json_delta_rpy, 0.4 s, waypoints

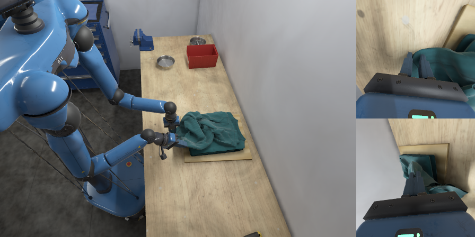R 508 -116 1019, 83 -1 -56, -56 6 -83, 4. L 467 58 899, 6 -4 -100, 100 -4 7, 21. Base. Camera 373 -624 1991, 11 57 -81, 99 -14 3

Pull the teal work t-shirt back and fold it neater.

{"right": {"position": {"x": -0.1, "y": 0.0, "z": 0.1}, "rotation": {"roll": 0.0, "pitch": -0.1, "yaw": 0.0}, "grip": 0.00}, "left": {"position": {"x": 0.0, "y": -0.2, "z": -1.4}, "grip": 0.11}, "base": {"forward": 0.1, "left": 0.0, "turn_left": 0.0}}
